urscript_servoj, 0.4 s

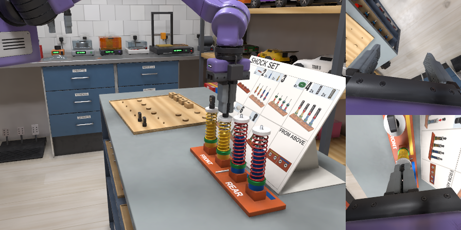R joints 122 30 -69 87 74 -68 48, 239 -706 995, 0 1 -100, 75 -67 0, 8. L joints 155 13 23 102 -4 -72 49, 490 166 1153, 0 0 -100, 0 100 0, 94. Torso joints 837. Base. Camera -474 -966 1220, 82 48 -31, 50 -86 0
servoj([2.1280, 0.5318, -1.2020, 1.5249, 1.2939, -1.1917, 0.8442]) # right
rq_move(233) # right
servoj([2.7062, 0.2323, 0.4017, 1.7762, -0.0701, -1.2586, 0.8474]) # left
rq_move(0) # left
set_torso([0.837])
set_base([0.000, 0.000, 0.0000])

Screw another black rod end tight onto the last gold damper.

servoj([2.1237, 0.5273, -1.2026, 1.5291, 1.2917, -1.1868, 0.8546]) # right
rq_move(168) # right
servoj([2.7072, 0.2318, 0.4021, 1.7773, -0.0699, -1.2584, 0.8481]) # left
set_base([0.000, 0.000, -0.0001])
